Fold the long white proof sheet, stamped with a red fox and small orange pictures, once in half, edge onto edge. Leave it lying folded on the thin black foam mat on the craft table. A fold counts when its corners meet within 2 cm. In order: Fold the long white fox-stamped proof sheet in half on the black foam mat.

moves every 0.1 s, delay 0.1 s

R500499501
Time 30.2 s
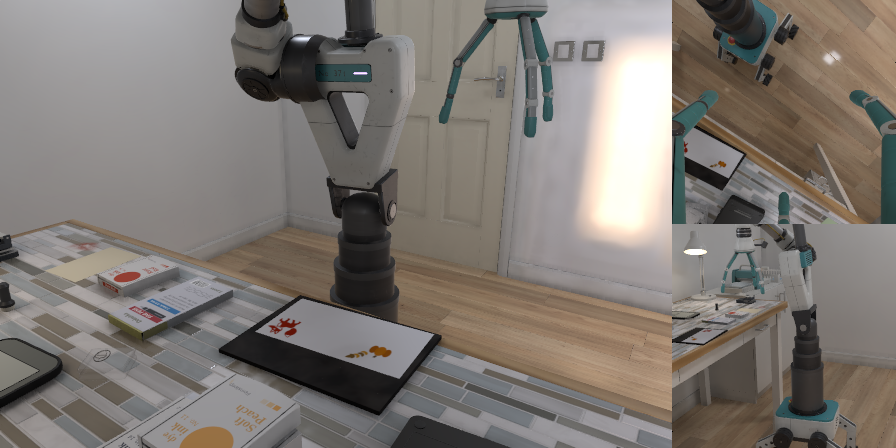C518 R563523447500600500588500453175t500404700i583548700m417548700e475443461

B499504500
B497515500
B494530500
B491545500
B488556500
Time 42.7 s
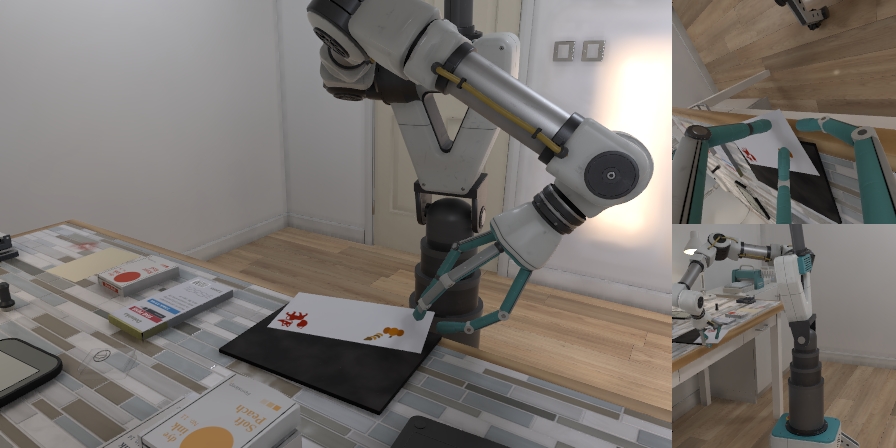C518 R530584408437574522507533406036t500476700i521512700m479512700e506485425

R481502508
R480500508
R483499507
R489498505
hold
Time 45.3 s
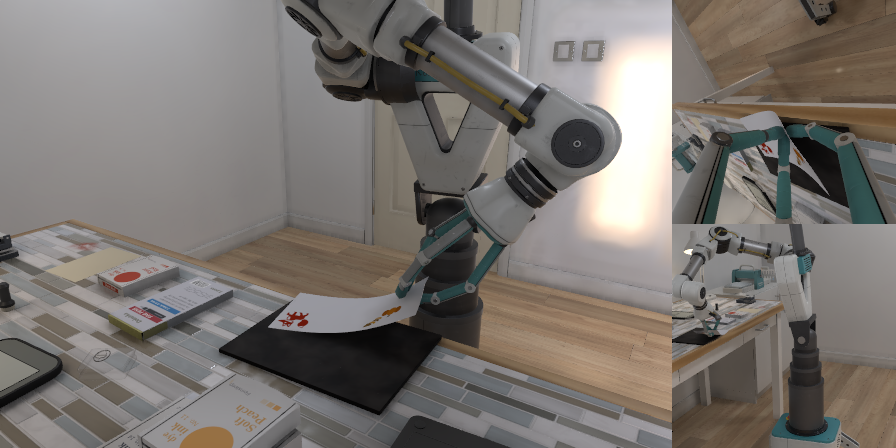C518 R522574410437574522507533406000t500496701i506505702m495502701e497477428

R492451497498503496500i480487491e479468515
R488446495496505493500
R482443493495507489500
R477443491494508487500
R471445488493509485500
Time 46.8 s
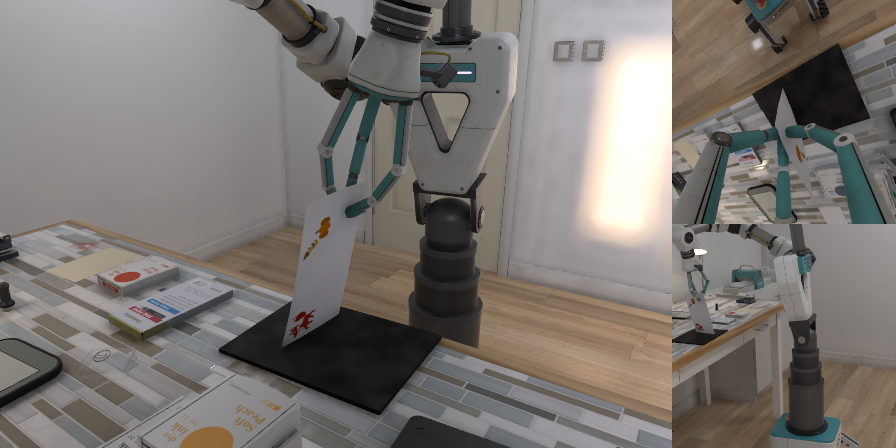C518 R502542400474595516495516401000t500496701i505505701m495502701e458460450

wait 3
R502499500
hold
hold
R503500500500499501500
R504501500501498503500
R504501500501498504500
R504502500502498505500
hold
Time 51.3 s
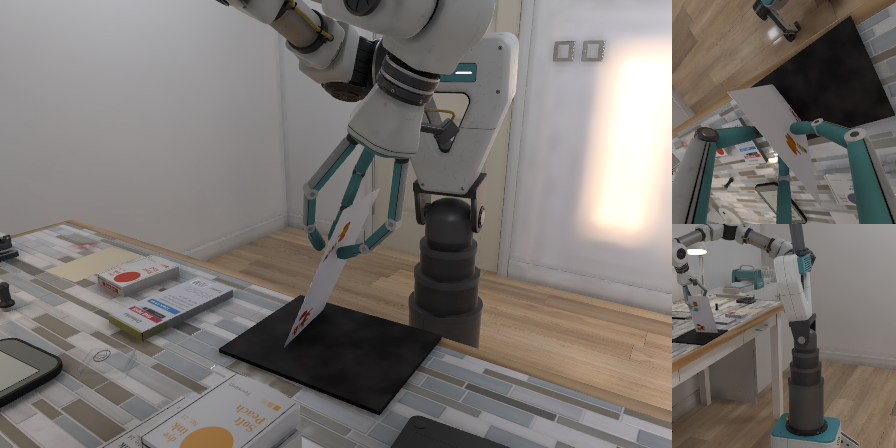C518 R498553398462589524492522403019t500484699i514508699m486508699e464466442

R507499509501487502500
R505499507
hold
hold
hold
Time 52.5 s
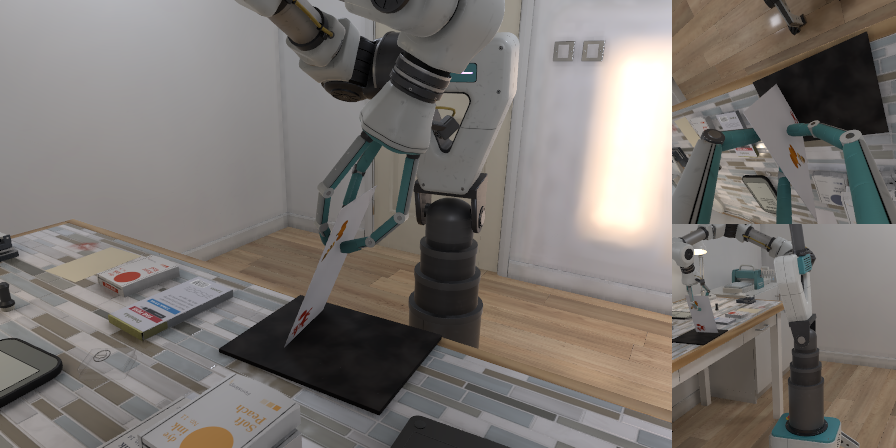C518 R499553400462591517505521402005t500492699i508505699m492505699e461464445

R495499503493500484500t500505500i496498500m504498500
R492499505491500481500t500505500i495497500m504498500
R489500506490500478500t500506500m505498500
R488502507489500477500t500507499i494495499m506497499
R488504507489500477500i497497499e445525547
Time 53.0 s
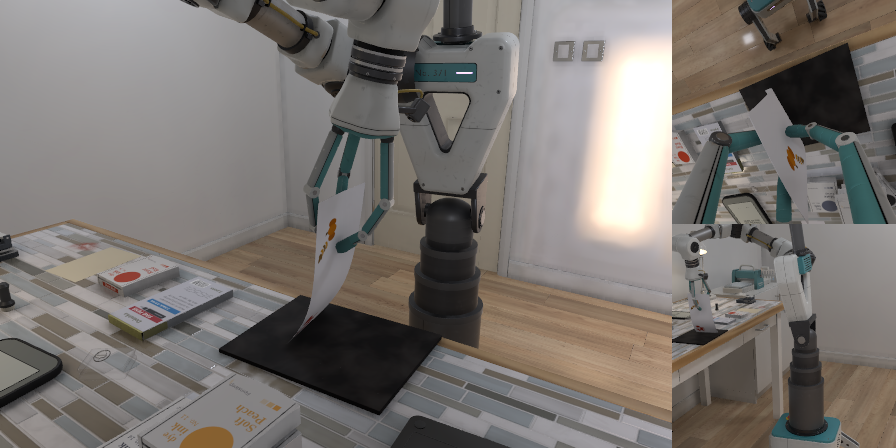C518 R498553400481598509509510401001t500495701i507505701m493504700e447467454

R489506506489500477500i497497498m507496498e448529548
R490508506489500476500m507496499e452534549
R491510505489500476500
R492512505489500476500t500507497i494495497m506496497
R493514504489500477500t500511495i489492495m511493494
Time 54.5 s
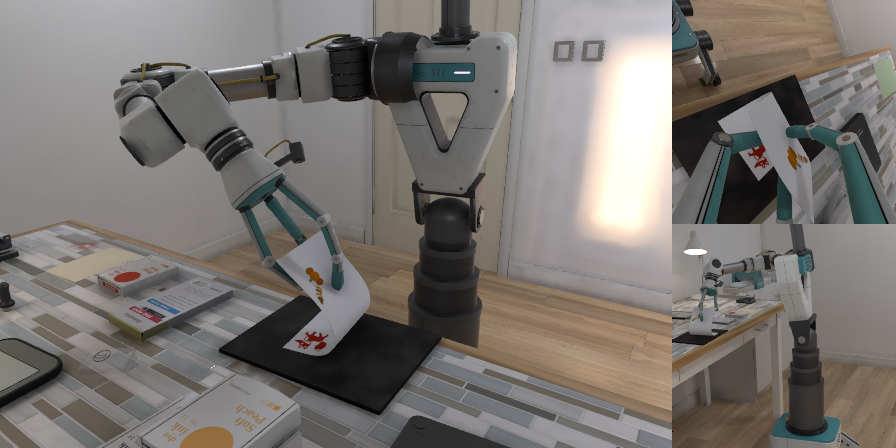C518 R496570401560575473499467406000t500497701i506505700m495504701e413518500

R515527493e516559502
R514525494
R512521495
R509517497e506516499
R505514498e506516502
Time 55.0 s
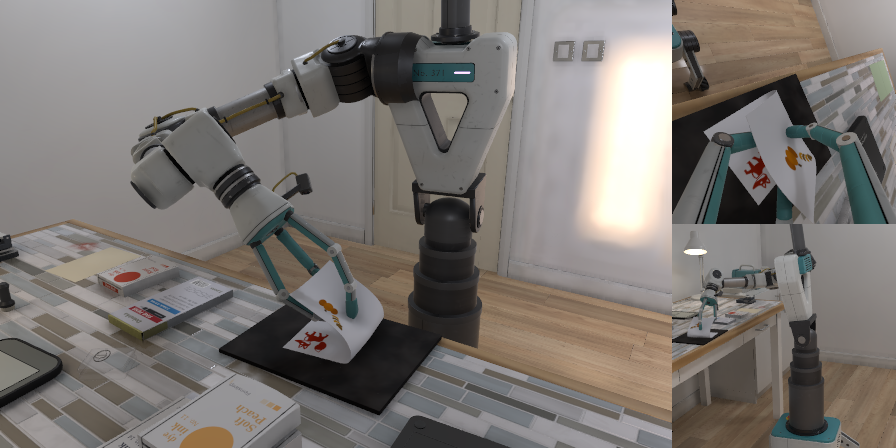C518 R501579399564571471496465406000t500497701i506505700m495504701e418540500

R503507500e505514503
R502499500
R502494500
R502494500500500500500
hold
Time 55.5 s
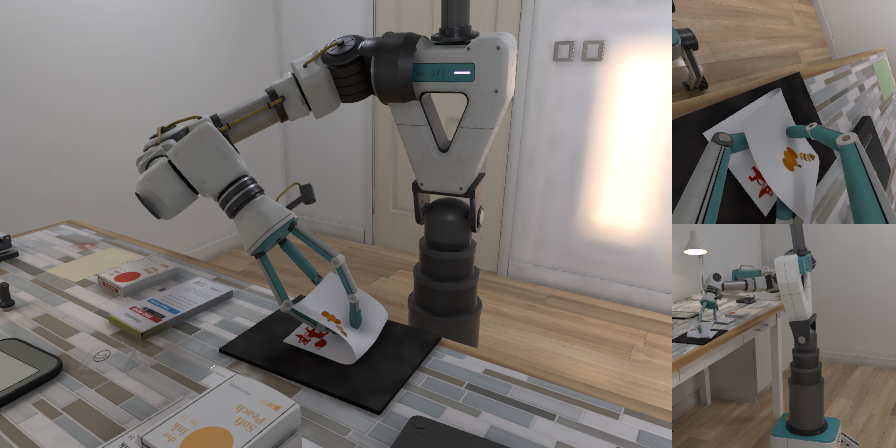C518 R502581398564571470496465407000t500497701i506505700m495504701e420544500

hold
hold
R505494499500500501500t500512496m513492494
R508488497501500502500t500502497i496496497m504497496
R508481497501500503500t500482499i512505499m488506498
R505475498501500503500t500476499i523512500m476513499
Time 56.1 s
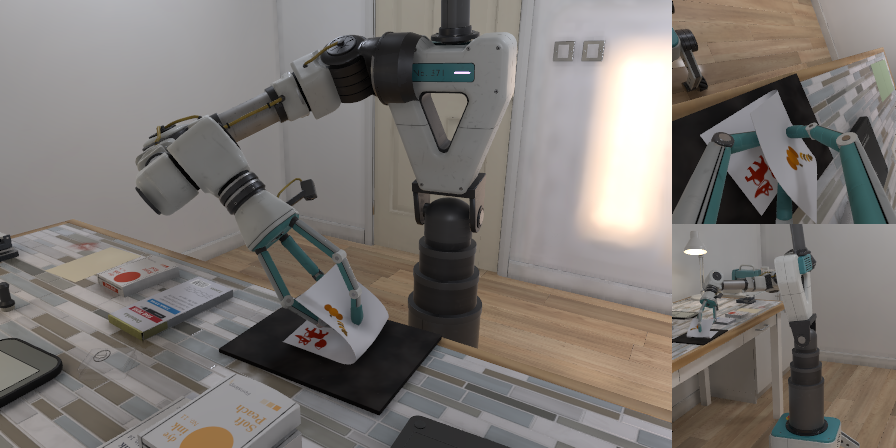C518 R503580398564571471496465407000t500497700i506505700m494504700e420543499

R501468501502500504500t500471501i524513501m477514501
R498460502502500505500t500484500i514508500
R496454503502500505500i504502500
R495450503502500504500
R497451503m499500500
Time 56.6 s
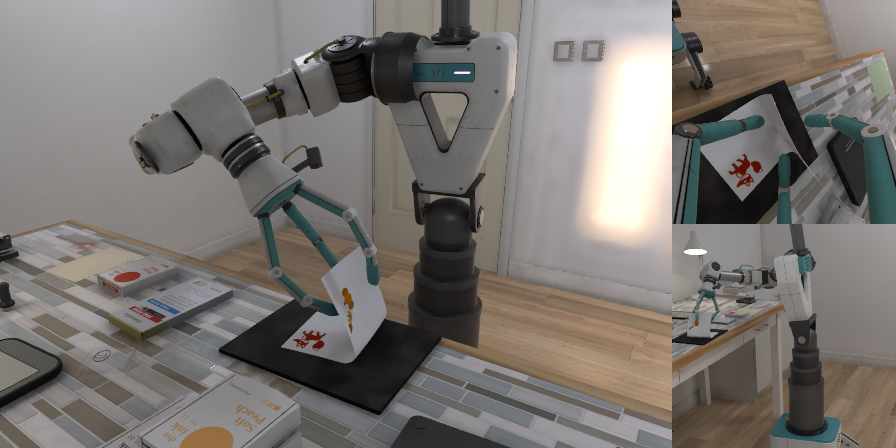C518 R502566398560575472498467406057t500465700i531518700m470518700e418535493

R501454501
R510463497
R517472493
R516483494
R511491496
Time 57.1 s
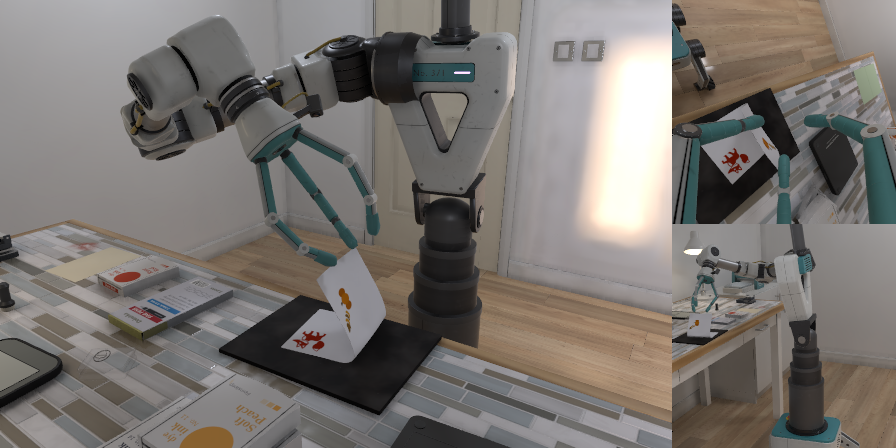C518 R503552398559576473499468405057t500465700i530518700m470518700e418529488

hold
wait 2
R502499500
hold
R507501498
R516503494499499499500
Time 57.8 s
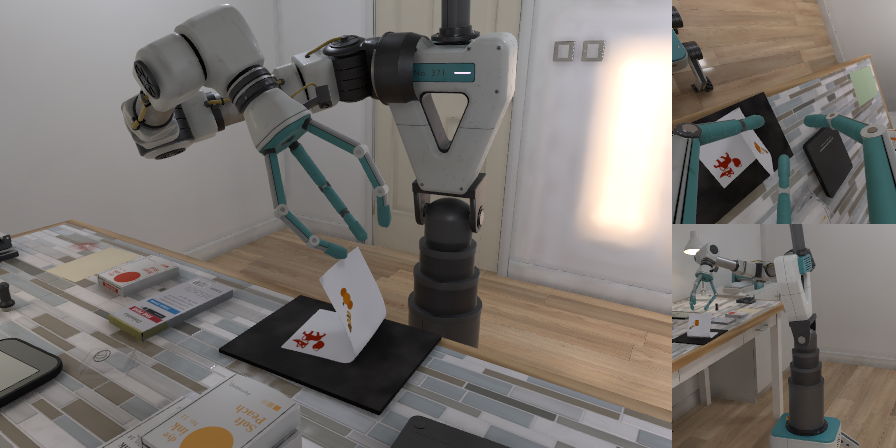C518 R506550397559576473498468405057t500465700i530518700m470518700e419529485

R521509491499499498500e505507491
R521517491
R514525494499500498500
R505531499
R498535502
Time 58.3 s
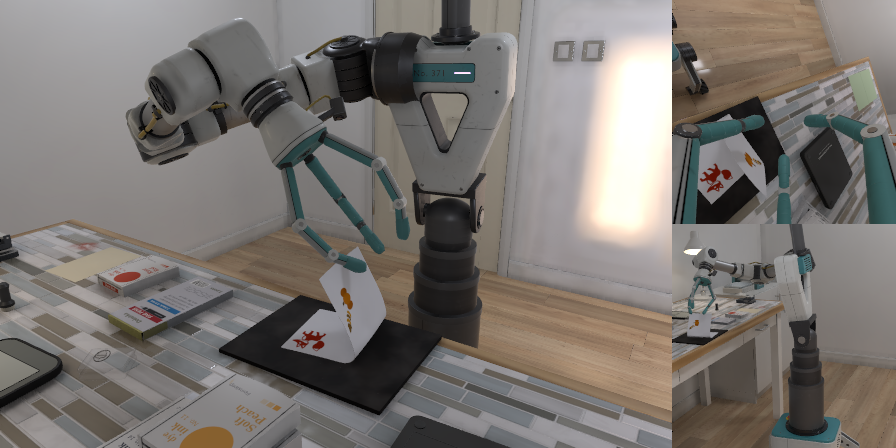C518 R512555394561575473499467406057t500465700i530518700m470518700e421533483

R493537504
R493537504
R495535503
R498532502
R501529501500500502500
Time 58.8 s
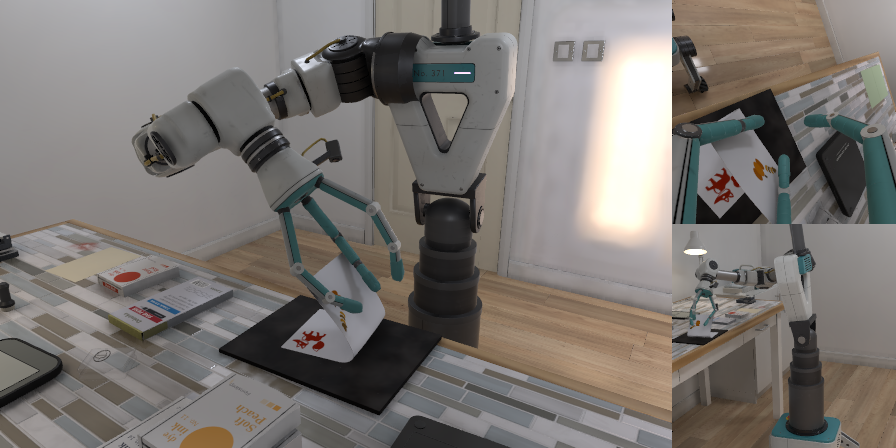C518 R510568395561574473498467406057t500465700i530518700m470518700e421538488

R503525500501500504500
R505521499503500507500
R507518498505500510500
R508516497506500513500
R508514497506500513500t500499500
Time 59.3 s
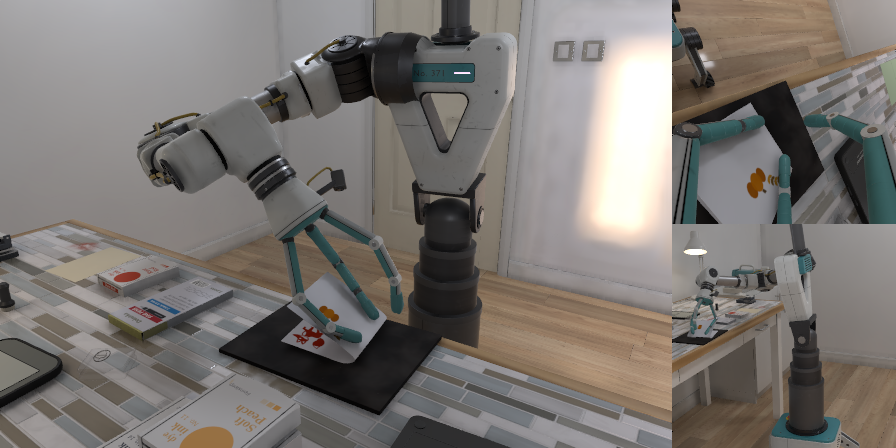C518 R510579395556579475501469405056t500466699i530518700m471518699e423540485

R507512498505500511500
R505509499m498499500
R503506499502500504500t500498501
R503500500501500503500
R502492500501500503500t500497501m497499501
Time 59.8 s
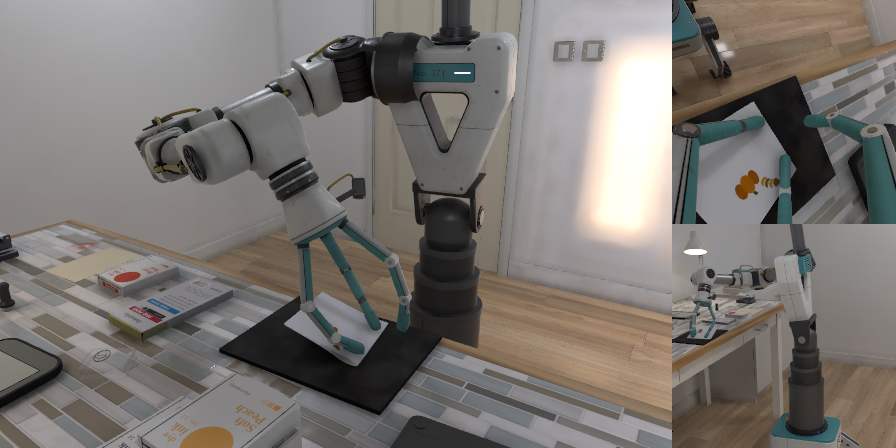C518 R511582394547586479504474403056t500466699i530518700m471518699e425537479

R503480500502500504500m496499501
R503468500503500505500m496499501
R503467500502500505500
Rt500501500m501500500
R502488500
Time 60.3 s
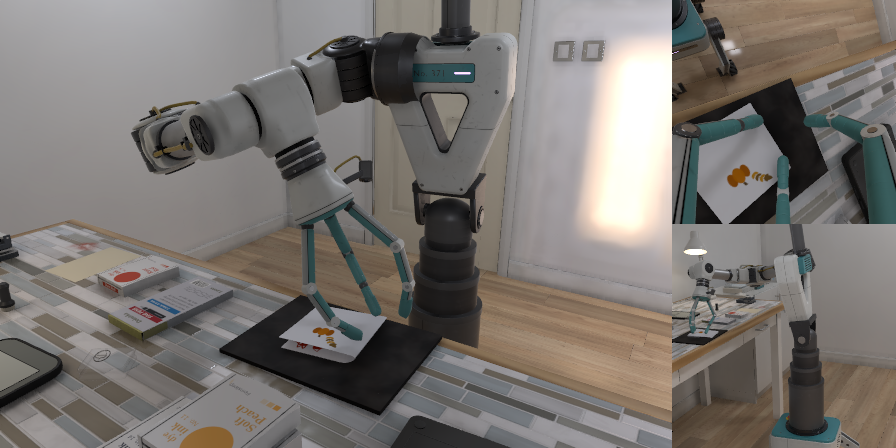C518 R511575394542589481505477403059t500464700i530518700m468517700e426532474

hold
R501497500500500501500
hold
hold
R501497501
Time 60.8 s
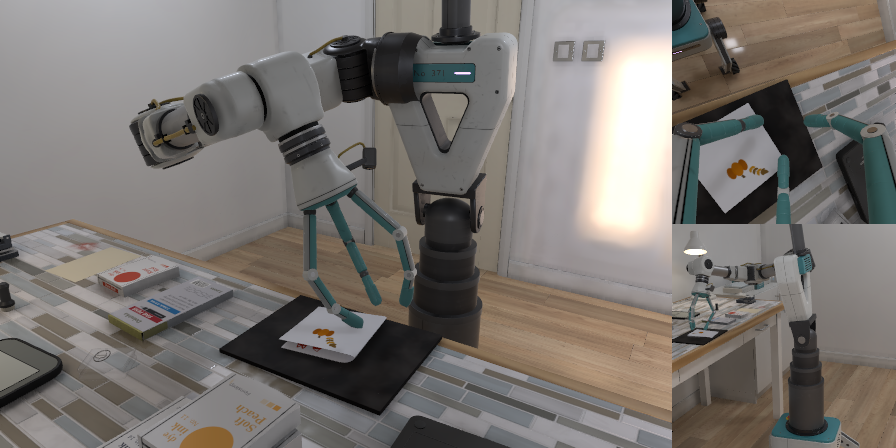C518 R511573394540590482506477403058t500464700i530518700m469517700e426530472

R502486501502500503500t500495500i505503500m496503500
R504472503503500506500t500489500i510506500m491506500
R508456505505501511500t500484500i514508500m487508500e509461472
R512445508506501514500t500483500i515509500m485509500e514451465
R514439512507501516500t500484500i515509500m485509500e519444462
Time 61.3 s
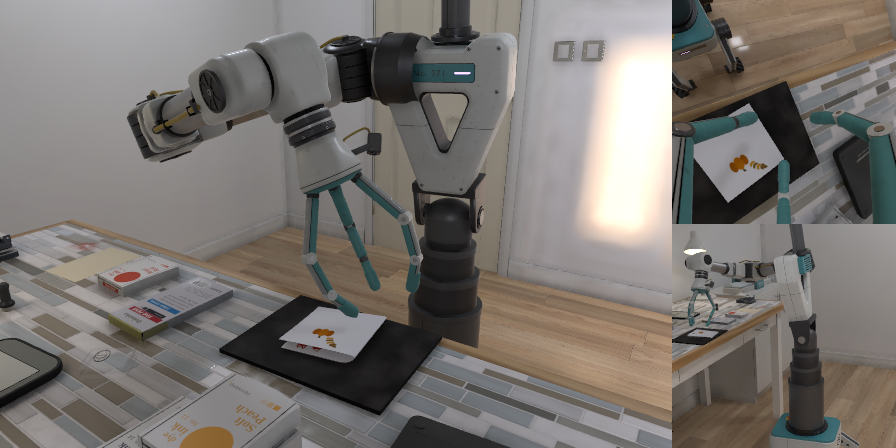C518 R512567395536592484506480402080t500453700i540523700m460523700e427525468

R515438513508501516500t500484500i515508500m485509500e522444463
R514442512507501514500t500484499i514508499m486508499
R511450510506500512500e521450476
R507465506504500509500t500495500e514463486
R504480504e507477494
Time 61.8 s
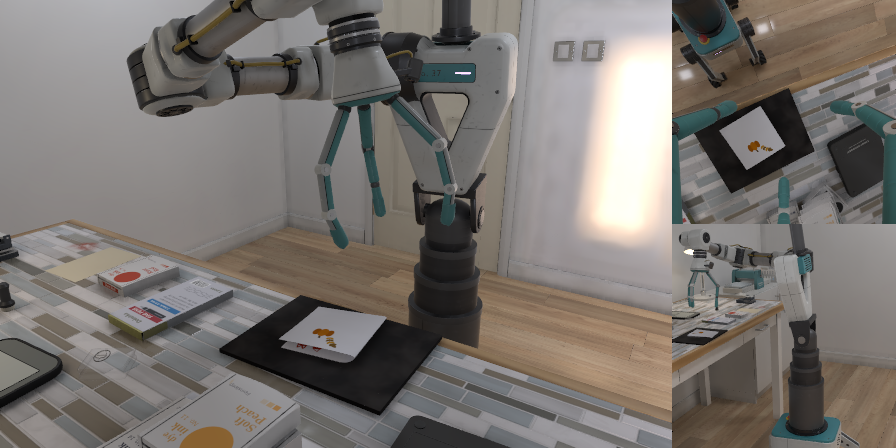C518 R515543400516598492508491401133t500426699i563536699m437536699e437501453

hold
hold
hold
hold
hold
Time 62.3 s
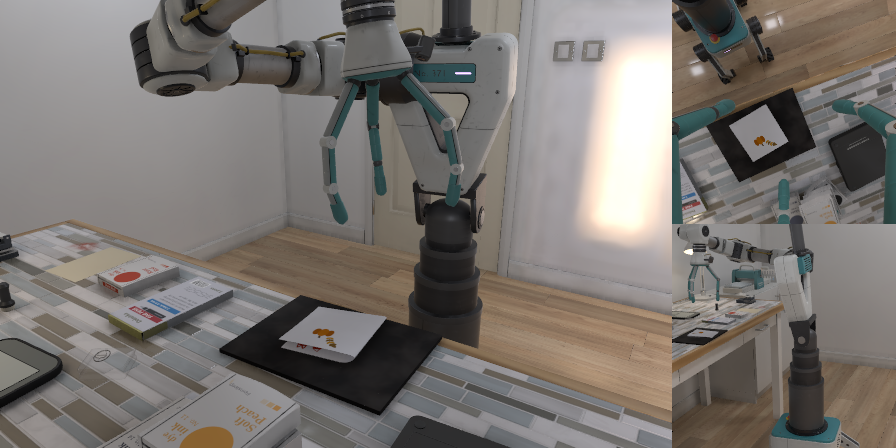C518 R515540400512599494508493401134t500426700i564537699m437537699e438498452

hold
hold
hold
hold
hold
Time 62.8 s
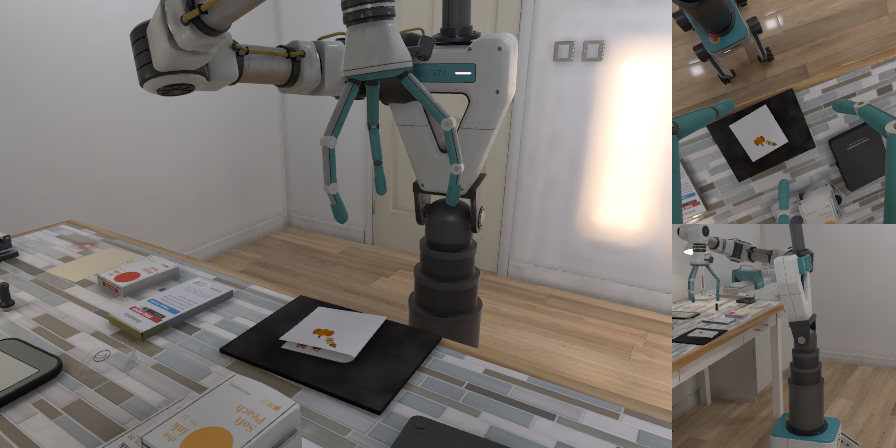C518 R515540401513599494509493401134t500426700i564537699m437537699e438498452

hold
hold
hold
hold
hold
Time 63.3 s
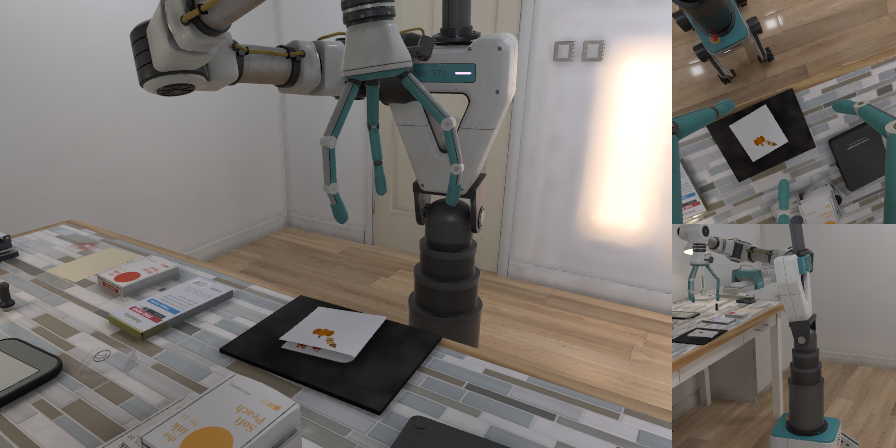C518 R515540400513599494509493401134t500426700i564537699m437537699e438498452

done
